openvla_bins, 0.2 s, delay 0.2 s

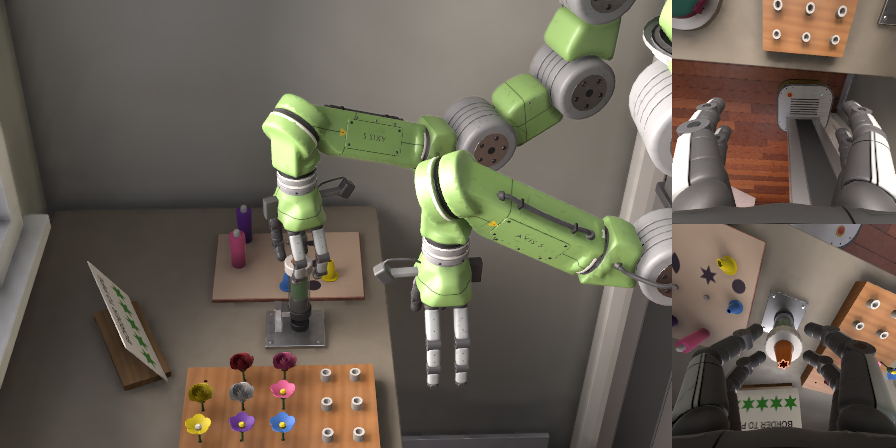R -58 60 1610, 0 80 61, 39 56 -73, 45, tips 19 -31 146, 18 31 147, -18 31 146, -18 -31 147. L 138 156 1386, 0 80 60, -8 -60 79, 126, tips 18 74 147, 18 -74 147, -18 -74 147, -18 74 147. Base. Camera 1168, 0 -80 -60

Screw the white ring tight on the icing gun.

128 128 128 128 128 128 65 128 134 128 128 120 128 128 122 128 128 133 128 128 128 128 128 128 128 255 128 128 128 128 128 128 128 128 128 128 128 128 128 128 128
